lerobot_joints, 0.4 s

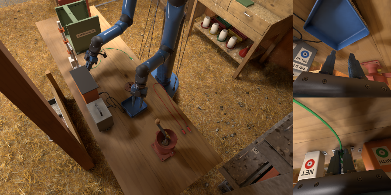R joints -25 15 85 -13 -73 25, 598 -21 60, 50 1 -87, -2 100 0, 12. L joints 26 -2 113 -8 -82 16, 458 439 95, 36 34 -87, -69 72 0, 36. Torso joints 690. Base. Camera 762 961 1102, -32 -45 -84, -85 53 4
{"right_j1.pos": -25.4, "right_j2.pos": 15.4, "right_j3.pos": 84.8, "right_j4.pos": -12.5, "right_j5.pos": -73.0, "right_j6.pos": 25.3, "right_grip.pos": 12, "left_j1.pos": 26.4, "left_j2.pos": -2.3, "left_j3.pos": 113.2, "left_j4.pos": -8.5, "left_j5.pos": -82.1, "left_j6.pos": 16.3, "left_grip.pos": 38, "t1.pos": 689.9, "forward.pos": 0.0, "left.pos": 0.0, "turn_left.pos": 0.0}

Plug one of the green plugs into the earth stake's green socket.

{"right_j1.pos": -24.4, "right_j2.pos": 18.4, "right_j3.pos": 80.3, "right_j4.pos": -12.1, "right_j5.pos": -71.4, "right_j6.pos": 24.6, "right_grip.pos": 0, "left_j1.pos": 26.2, "left_j2.pos": -2.0, "left_j3.pos": 112.7, "left_j4.pos": -8.6, "left_j5.pos": -82.1, "left_j6.pos": 16.4, "left_grip.pos": 38, "t1.pos": 689.9, "forward.pos": -0.4, "left.pos": 0.0, "turn_left.pos": 0.0}
